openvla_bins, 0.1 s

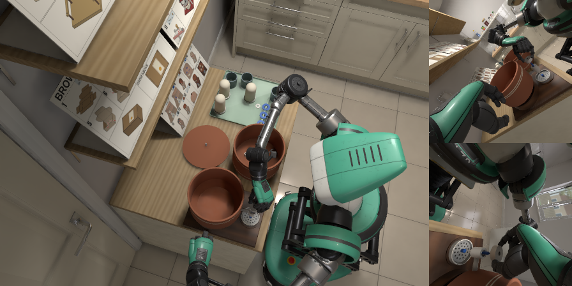R 155 238 1413, -37 67 65, 65 69 -33, 18, tips 15 24 124, 16 68 125, 6 45 63, -10 43 57, -22 41 51. L -37 356 1284, -11 15 98, -24 96 -17, 24, tips 15 -27 124, 24 -66 126, 7 -66 125, -10 -41 66, -22 -39 60. Base. Camera 1556, 0 -43 -90

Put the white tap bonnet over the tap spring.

128 129 128 128 128 128 8 128 128 128 128 128 128 128 128 128 128 128 128 128 128 128 128 128 128 128 128 128 65 128 128 128 128 128 128 128 128 128 128 128 128 128 128 128 128 128 128
